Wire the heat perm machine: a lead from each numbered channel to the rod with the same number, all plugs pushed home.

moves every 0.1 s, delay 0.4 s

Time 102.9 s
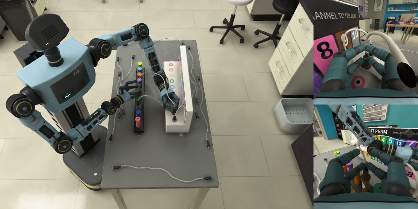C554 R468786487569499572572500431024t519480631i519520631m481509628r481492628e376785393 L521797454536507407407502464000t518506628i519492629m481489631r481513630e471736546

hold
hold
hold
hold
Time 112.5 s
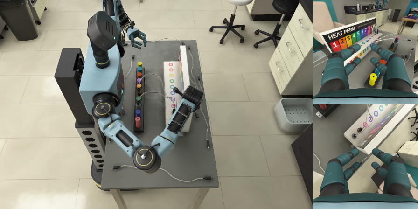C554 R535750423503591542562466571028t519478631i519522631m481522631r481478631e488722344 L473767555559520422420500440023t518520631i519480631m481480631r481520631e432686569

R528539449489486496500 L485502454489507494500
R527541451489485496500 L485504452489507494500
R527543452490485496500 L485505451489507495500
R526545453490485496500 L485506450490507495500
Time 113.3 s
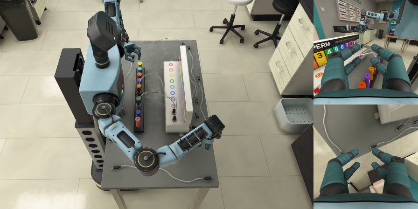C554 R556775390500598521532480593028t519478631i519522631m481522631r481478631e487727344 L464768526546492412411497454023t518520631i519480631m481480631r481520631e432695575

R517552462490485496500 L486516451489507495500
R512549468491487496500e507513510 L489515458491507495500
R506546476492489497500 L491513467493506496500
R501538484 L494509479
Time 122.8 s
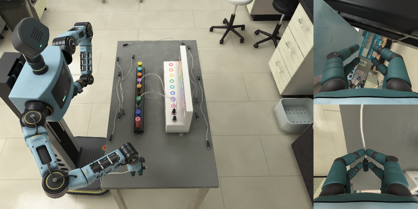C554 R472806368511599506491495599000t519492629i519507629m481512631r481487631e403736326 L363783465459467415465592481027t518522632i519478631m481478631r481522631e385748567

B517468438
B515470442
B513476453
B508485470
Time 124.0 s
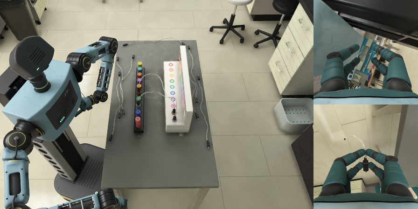C554 R456806317512599503518495598000t519492629i519507629m481512631r481487631e376736296 L377783441437467429461592491027t518522632i519478631m481478631r481522631e425748532

hold
hold
hold
hold
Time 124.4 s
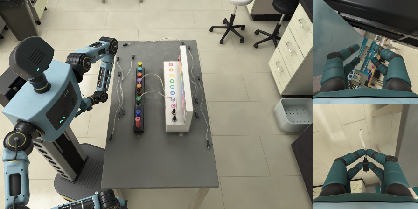C554 R456806317512599503518495598000t519492629i519507629m481512631r481487631e376736296 L377783440437467429461592492027t518522632i519478631m481478631r481522631e425748532

R500499502 L500501498499501497500
R502499505 L501502496497502494500
R504499508500499499500 L503503492495504490500
R506498509500499498500 L505504489494505487500
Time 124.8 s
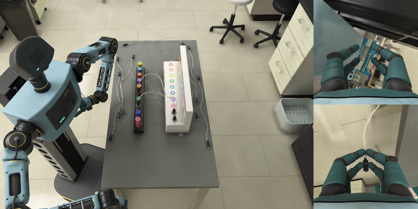C554 R456806317512599503518495598000t519492629i519507629m481512631r481487631e376736296 L377783440437467429461592492027t518522632i519478631m481478631r481522631e425748532

R507498512 L507505486493507484500
R509498513500499498500 L509505484492508481500
R511497514500499498500 L511505482490509480500
R512497513501499497500 L513504481490509479500
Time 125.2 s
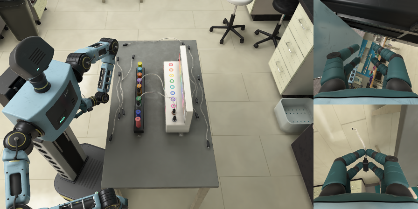C554 R457806318513599503518495598000t519492629i519507629m481512631r481487631e377736296 L378784438433469432467594489027t518522632i519478631m481478631r481522631e426749531

R513497513501498497500 L514504480490509479500
R513497513500499497500 L516503480490510479500
R514496513500499497500 L517503480491510479500
R515496512500499497500 L518502479491510479500
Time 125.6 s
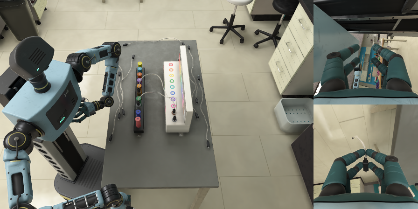C554 R460806322515599503517494598000t519492629i519507629m481512631r481487631e380737297 L381785433422478442486597482027t518522632i519478631m481478631r481522631e430753528

R516496512500499497500 L519502479492510479500
R516496512500499497500 L519502479492511478500
R516496512500499497500 L520502479492511478500
R516496511500499497500 L520501479493511478500
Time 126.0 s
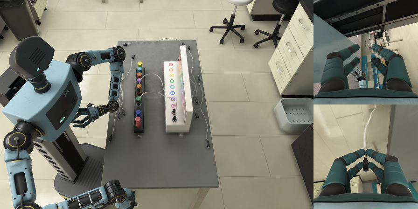C554 R465805326518598504515493599000t519492629i519507629m481512631r481487631e383737298 L386787427412492453506596471027t518522632i519478631m481478631r481522631e436757521

R517496511500499497500 L521500478493511478500
R517496511500500497500 L521501478494511478500
R517496511500500496500 L521501478494511478500
R517495511 L521501478494511478500
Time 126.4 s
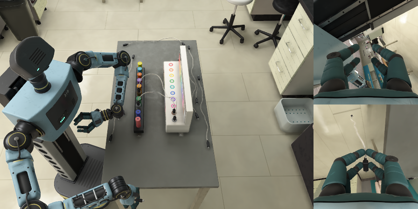C554 R471804330521598504514493599000t519492629i519507629m481512631r481487631e388738300 L393788420407510465525588460027t518522632i519478631m481478631r481522631e443759513

R517495511500500496500 L521501477494511478500
R517495511500499497500 L521501477494511478500
R517495510500499496500 L521502477494511478500
R517495511 L521502477494511478500
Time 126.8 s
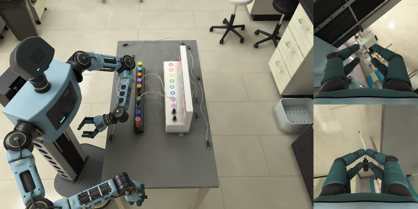C554 R477803333524597504513492599000t519492629i519508629m481512631r481487631e392739302 L400789413408531475539577450027t518522632i519478631m481478631r481522631e451759503

R517495511499500496500 L521503477494511478500
R517495511 L521504477495511478500
R517495511499500496500e515497510 L521505477495512479500
R516495511 L520505478495512479500
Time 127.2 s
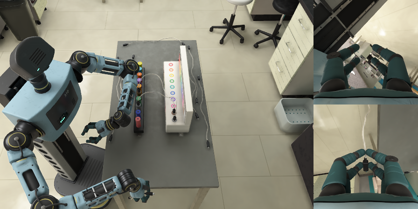C554 R483801337527596505512492599000t519492629i519508629m481512631r481487631e397739305 L408790405416551484549562439027t518522632i519478631m481478631r481522631e458756491

R516495511500499496500 L520506478495513479500
R516496511500499496500 L520507478495513478500
R517495511500499496500 L520509478496513478500
R517495511499500496500 L520510479496514478500
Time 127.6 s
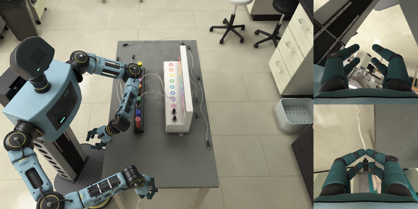C554 R489800340531595504512492599000t519492629i519508629m481512631r481487631e401739308 L415792397429569491553546429027t518522632i519478631m481478631r481522631e462752480

R517495511499500496500 L519511480496514479500
R517495512499500496500 L519512481496514479500
R517495511 L519513481496514479500
R516495512500500496500 L519514482496514479500
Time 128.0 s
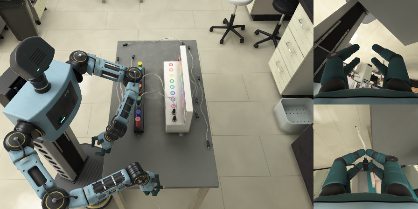C554 R495799343534594504511492599000t519492629i519508629m481512631r481487631e405739311 L422795390446584497550529419027t518522632i519478631m481478631r481522631e464747468

R516495511500500496500 L519515483496514479500
R516495511500500496500 L519516484496514480500
R515495510499499497500 L518520486497513482500
R513496509499499497500 L517523489497511485500
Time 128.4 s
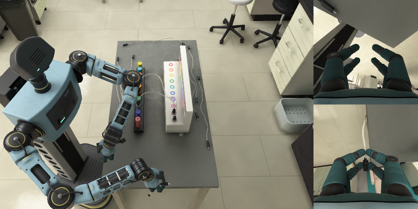C554 R501797347538593503510492599000t519492629i519508629m481512631r481487631e409739315 L430800383467594500541515410027t518522632i519478631m481478631r481522631e464743459

R508497507 L514524494498507489500
R504498504 L510523498
L506515500
R500499501 L503508501
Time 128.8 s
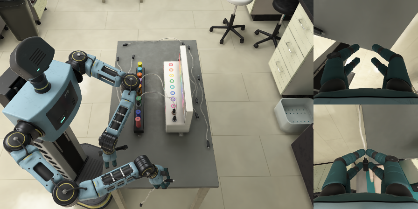C554 R506796350541591503509492599000t519492629i519508629m481512631r481487631e412739319 L436806378488599500529504404027t518522632i519478631m481478631r481522631e463740451

L500502501499500499500
hold
hold
L499500501
